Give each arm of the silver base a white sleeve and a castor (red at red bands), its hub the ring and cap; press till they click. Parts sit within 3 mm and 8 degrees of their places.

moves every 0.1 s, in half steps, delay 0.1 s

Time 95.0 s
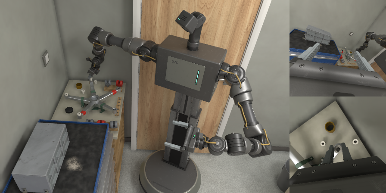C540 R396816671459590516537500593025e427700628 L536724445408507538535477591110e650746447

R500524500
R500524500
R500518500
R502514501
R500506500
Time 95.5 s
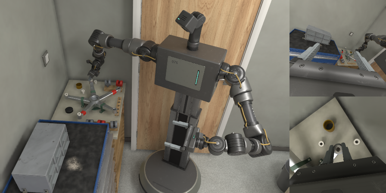C540 R396821671459590516537500593025e428705627 L536724445408507538535477591110e650746447

R500502500
R500502500500500500500
hold
hold
hold
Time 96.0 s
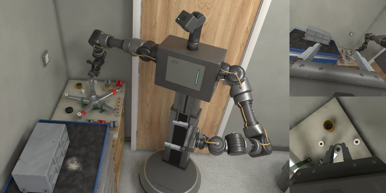C540 R396821671459590516537500593025e428705627 L536724445408507538535477591110e650746447

R500502500500500500513
hold
hold
hold
hold
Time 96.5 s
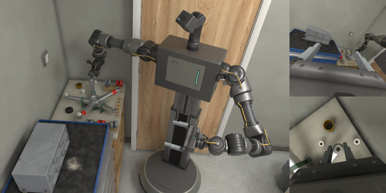C540 R396821670459590516537500593038e428705627 L537724445408507538535477591110e650746447

hold
R502494501
R504484499
R501470490500498500503
R493456473500496500500
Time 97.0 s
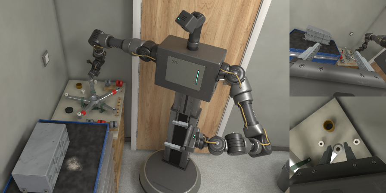C540 R397820671459590516537500593038e428704628 L536724445408507538535477591110e650746447

R478464452500494500500
R458492435500492500500
R446532431500492500500
R445566443499494502500
R456584463500496500500
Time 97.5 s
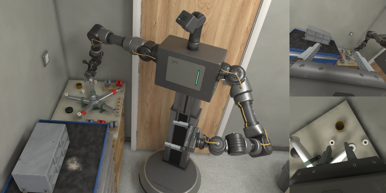C540 R389816659457589514532500595041e427696627 L537724445408507538535477591110e650746447

R467582483
R480564497
R490544499
R496524501
hold
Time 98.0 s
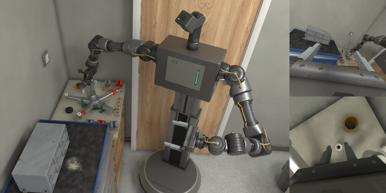C540 R382834654457589513530500595041e428714624 L536724445408507538535477591110e650746447

hold
hold
R499510502499498502500
R498518501
R498520501500500500500
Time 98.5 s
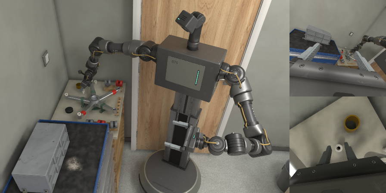C540 R382836655457589513529500596041e428716624 L536724445408507538535477591110e650746447

R496512501
hold
R500502500
hold
R500500500500500500460
hold
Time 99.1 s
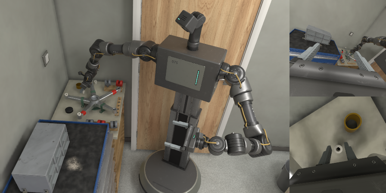C540 R381839655457589513530500595041e429720624 L536724445408507538535477591110e650746447

hold
hold
hold
hold
R502494501
R504484499
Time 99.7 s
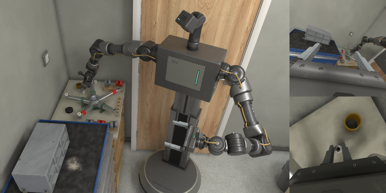C540 R381839655457589513530500595024e429720624 L536724445408507538535477591110e650746447

R509464496500496500500
R515444492500492500500
R523428485500482500500
R532424474500472500500
R543432464500464500500
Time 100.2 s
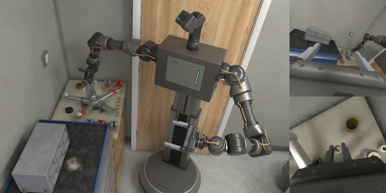C540 R385827653456589510522500598024e427708625 L536724445408507538535477591110e650746447

R548444453498460499500
R554456448498460499500
R557466443498460499500e505458505
R560474440500460500500e505468505
R561480438500460500500e503476503
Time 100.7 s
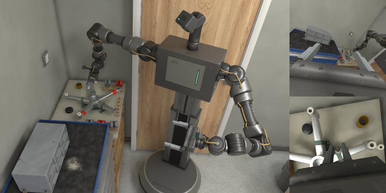C540 R397815640455589495489500599024e427693627 L536724445408507538535477591110e650746447

R565484437500460500500e501490502
R568488434498460499500
R570492432498460499500
R573496431498460499500
R573498431500462500500
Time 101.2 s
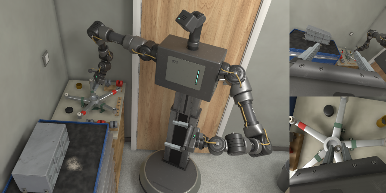C540 R414811624459589480456500590024e427689627 L536724445408507538535477591110e650746447

R573500431500462500500
R575502429500462500500
R577504430498464499500
R580506428498464499500
R579508430498464499500
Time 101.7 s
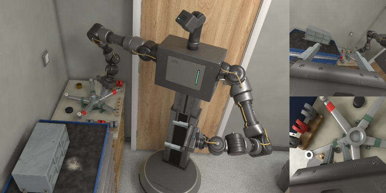C540 R433811606467589468430500571024e427694627 L536724445408507538535477591110e650746447

R576508434500466500500
R568508442500470500500
R552506454500476500500
R536504468501482498500
R519502482
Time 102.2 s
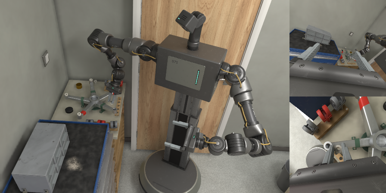C540 R449813592476589461414499551024e427703626 L536724445408507538535477591110e650746447

R510502492500496500500
hold
hold
hold
R505500489
R513502477
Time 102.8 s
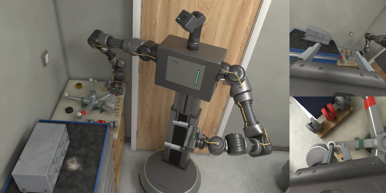C540 R451814591478589460413500549024e427704626 L536724445408507538535477591110e650746447

R518504472498500499500
R518506474
R512506478
R506508485
R504508493
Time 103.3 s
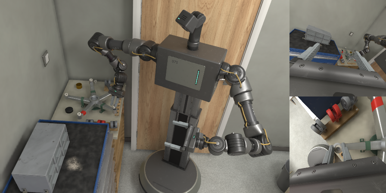C540 R454815585478589460413500549024e427709625 L536724445408507538535477591110e650746447

R502512499
R500516500
R500520500
R500522500
R500524500
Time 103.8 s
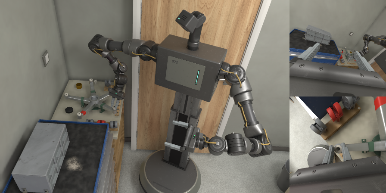C540 R455818584478589460413500549024e428712625 L536724445408507538535477591110e650746447

R499520502
R499512502
R499504502
R499502502
hold
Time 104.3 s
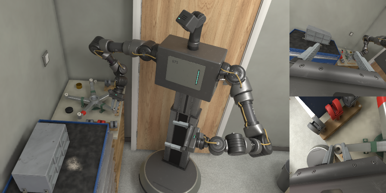C540 R455821584478589459413500549024e428715624 L537724445408507538535477591110e650745447

hold
hold
hold
R499502502500500500514
hold
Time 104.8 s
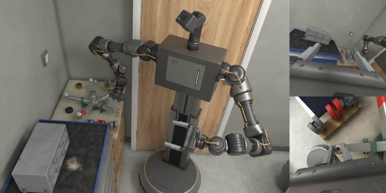C540 R455821584478589460413500549024e428715624 L537724445408507538535477591110e650746447

hold
R498502501
R500494500
R503484503
R502470515502498501500
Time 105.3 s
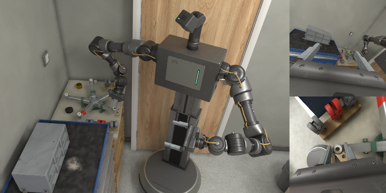C540 R454821584478589459413500549038e428715624 L536724445408507538535477591110e650746447

R499456533507494498500
R490454558509490496500
R479460583514488494500
R469474599517486492500
R463482606517484492500
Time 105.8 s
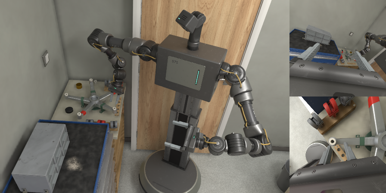C540 R453812595482592464410499543038e427700626 L536724445408507538535477591110e650746447

R460488607517484492500e507432504
R458492609519484493500
R455496606521484493500
R452498607521484493500
R449502604521482493500
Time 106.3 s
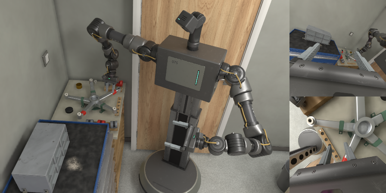C540 R443809621492597477405500531038e428684627 L536724445408507538535477591110e650746447

R449506602520482495500
R447508602522482496500
R447510602524482496500
R445512601523482498500
R444516599523482498500
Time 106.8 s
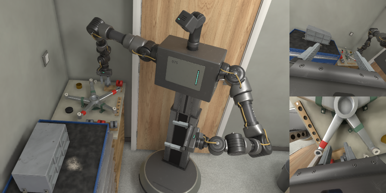C540 R430810647499600494401500516038e428683626 L536724445408507538535477591110e650746447

R442518598523480498500
R441522596525480501500
R443528594525480501500
R441534594525480501500
R443544586524480502500
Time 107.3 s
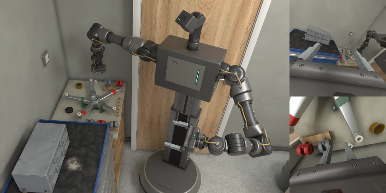C540 R416815671500599514400500499038e427695627 L536724445408507538535477591110e650746447

R444554582526480505500
R455564566522482504500
R468570547518486503500
R484564527512492503500
R495548511
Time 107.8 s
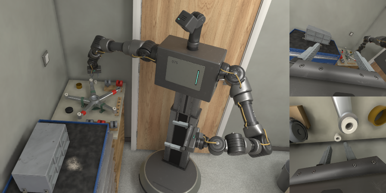C540 R403829689496595531401501484038e431718629 L536724445408507538535477591110e650746447

R500526500501498502500
R502512499
hold
hold
hold
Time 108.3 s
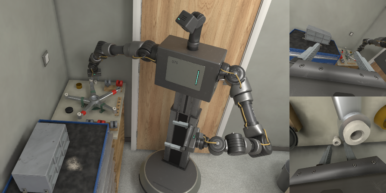C540 R403836691494594533402500482038e434726630 L536724445408507538535477591110e650746447

R501508498
R501516498
R502518499
R501514502
hold
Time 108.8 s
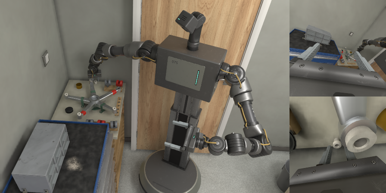C540 R403838691494594533402500482038e435728630 L536724445408507538535477591110e650746447

hold
hold
R500498500500500500462
hold
R500500500
hold
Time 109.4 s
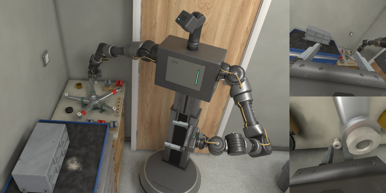C540 R403839691494594533402500482025e436730630 L536724445408507538535477591110e650746447

hold
hold
R501494498
R501484496
R502462492
R508440486500498500500
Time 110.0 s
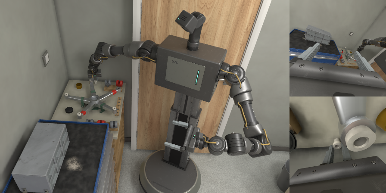C540 R403837690494594533402500482024e435728630 L536724445408507538535477591110e650746447

R522420473500496500500
R545416458501494498500
R564420447501492498500
R577432438499492498500
R584446434498492499500
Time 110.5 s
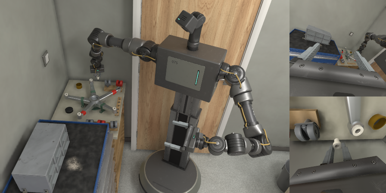C540 R412818681492594534403500477024e427702627 L536724445408507538535477591110e650746447

R591458434500494500500e506424502
R593470434500494500500
R597480433499494498500
R598490436499494498500
R599500434500496500500
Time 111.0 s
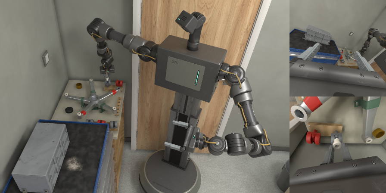C540 R435810665490594533404500471024e428684627 L536724445408507538535477591110e650746447

R594510438500496500500
R583518446500496500500
R563520459
R541518472500498500500
R523512485
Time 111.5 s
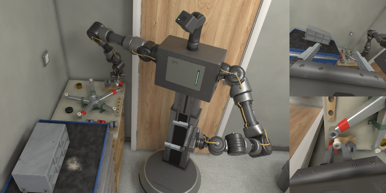C540 R455813651489594532405500468024e427691627 L536724445408507538535477591110e650746447

R510506494
hold
hold
R499508502
R499514504
R499516502
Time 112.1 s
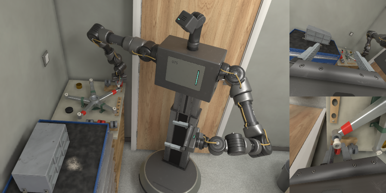C540 R457814650489594532405500468024e427694627 L536724445408507538535477591110e650746447

R499514502
R500516500
R500520500
R500524500
R500526500
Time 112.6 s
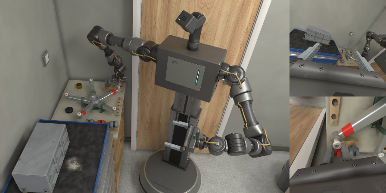C540 R457818650489594532405500468024e427698627 L537724445408507538535477591110e650746447

R500518500
R500512500
R500506500
R500504500
R500502500
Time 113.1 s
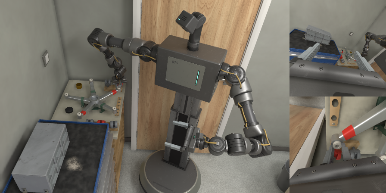C540 R457821650488594533405500468024e427702627 L537724445408507538535477591110e650746447

hold
hold
hold
R500502500500500500514
hold
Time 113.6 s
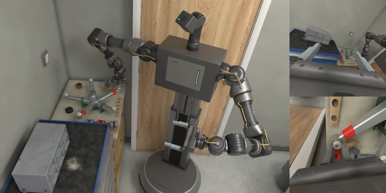C540 R457821650489594533405500468024e427701627 L537724445408507538535477591110e650746447

hold
hold
hold
R504492501
R504478495
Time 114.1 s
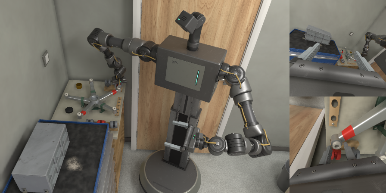C540 R457821650489594533405500468038e427701626 L536724445408507538535477591110e650746447

R496458478493502496500
R487446457485506494500
R476448429477508494500
R466460406473508493530
R458470395471508492500
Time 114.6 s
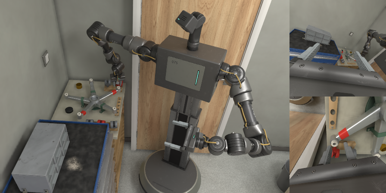C540 R455812642492597524404500471038e427688626 L536724445408507538535477591110e650746447

R453478392473510493500e512446508
R451486391473510493500e511466507
R450490389473508493500
R451494389473508493500
R448496386474508495500
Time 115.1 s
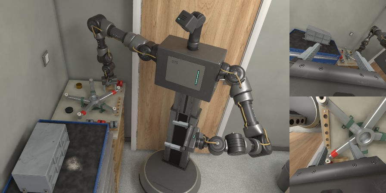C540 R443807615500600501402500478068e429676627 L536724445408507538535477591110e650746447

R448498386474510497500
R448502388472508496500
R448506388472508496500
R450510389472508495500
R448512388472510496500
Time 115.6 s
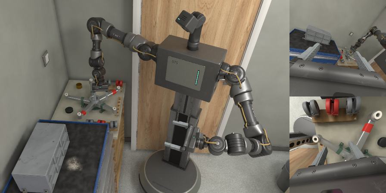C540 R430807588503598479401500485068e428680626 L536724445408507538535477591110e650746447

R449518391472510496500
R450530393471510498500
R454540402471508498500
R464554426475508499500
R476562452482506499500
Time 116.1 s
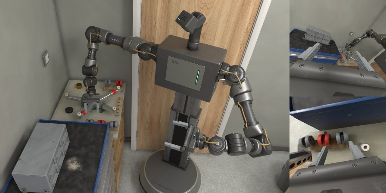C540 R418813561504590456400501493068e425696623 L536724445408507538535477591110e650746447

R489556478
R497538495
R499518502499500502500
R501506502
hold
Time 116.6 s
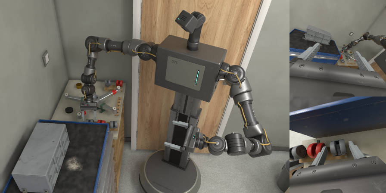C540 R415824554503586448400501496068e424709619 L536724445408507538535477591110e650746447

hold
hold
R501512502
R501524502
R501532502
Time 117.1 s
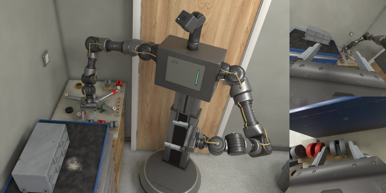C540 R415826555503586448400500496068e424709619 L536724445408507538535477591110e650746447

R499532502
R499526502
R500516500
hold
hold
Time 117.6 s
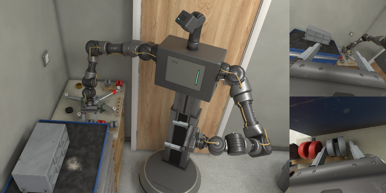C540 R415832555503586448400500496068e425715617 L536724445408507538535477591110e650746447

hold
R502500501500500500460
R500500500500500500460
R500500500500500500460
hold
R500500500500500500460
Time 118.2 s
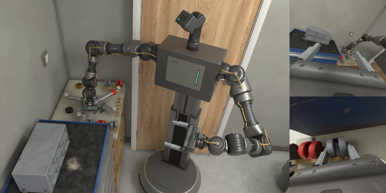C540 R415832555503586448400500496049e425715617 L536724445408507538535477591110e650746447

R500500500500500500490
R500494500500500500490
R500484500500500500490
R501462498
R501440496
R495422503498508499500
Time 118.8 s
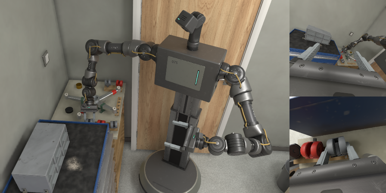C540 R415829555503586448400501496048e424713618 L536724445408507538535477591110e650746447

R486414513498520499500
R471418529498530501500
R459434543498534501500
R450452555498536499500
R444464561498538499500
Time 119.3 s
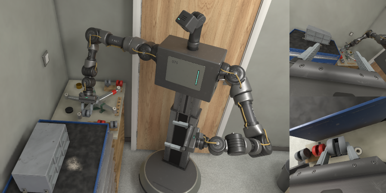C540 R410810560493585448401500514048e425694623 L537724445408507538535477591110e650746447

R438472566498538501500e512466518
R437478570498538501500
R437486570498538501500
R435490571498538501500
R435496571498536501500
